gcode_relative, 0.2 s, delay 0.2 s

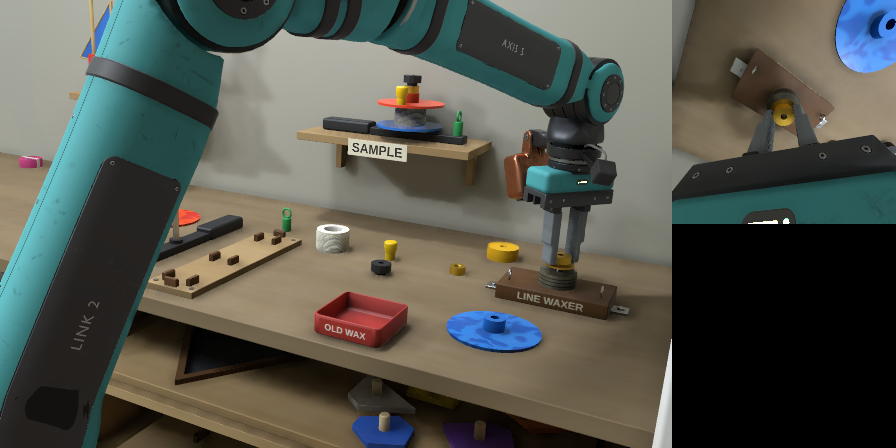R 845 -84 67, 0 0 -100, -92 38 0, 27. Camera -42 -544 370, 67 69 -28, 72 -69 4

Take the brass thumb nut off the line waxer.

G91 G1 X0.0 Y0.1 Z2.3 A0.0 B0.0 C0.0 S1.2
